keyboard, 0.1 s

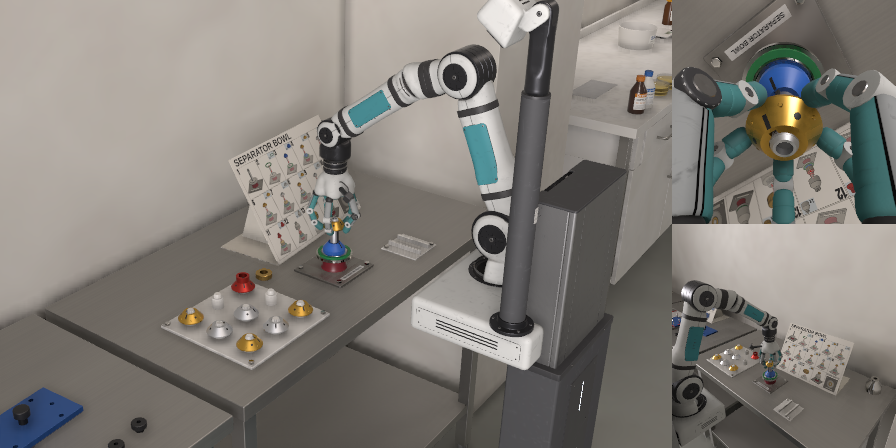R 3 1009 2060, 0 100 0, -82 0 57, 53, tips 0 -34 146, 33 -11 146, 20 28 146, -21 28 146, -33 -11 146. Base. Camera 2007, 0 44 90, 100 -1 0

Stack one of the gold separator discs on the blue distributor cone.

> a1 f11 s1 x14
